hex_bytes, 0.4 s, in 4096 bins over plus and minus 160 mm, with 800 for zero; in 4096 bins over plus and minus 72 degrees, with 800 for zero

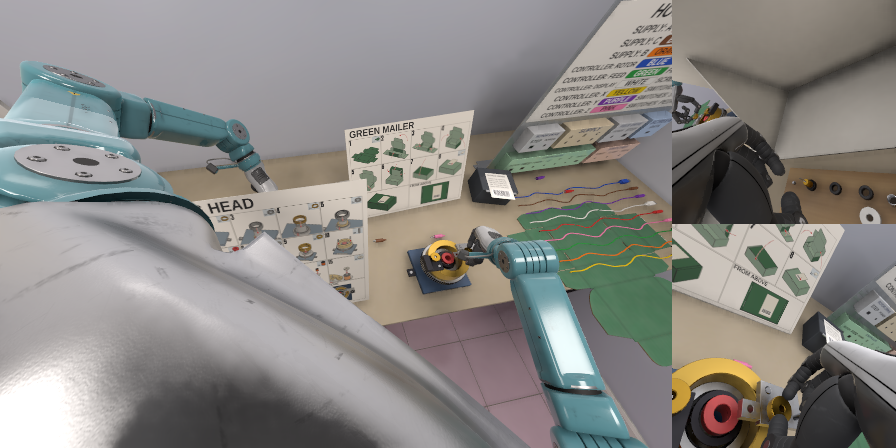R 367 570 259, 0 100 0, 39 0 92, 9, tips 17 30 106, 18 64 108, 7 44 65. L -201 568 415, 0 100 0, -75 0 66, 11, tips 17 -28 107, 18 -66 107, 6 -44 74. Base. Head 39 58. Camera 674, 0 85 53, 100 0 0

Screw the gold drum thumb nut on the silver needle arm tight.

80A8108067FB7FD3EADBB7F47AB8197F586080F80080081D800800800800800800E10800800800800800800800800800800800800800800
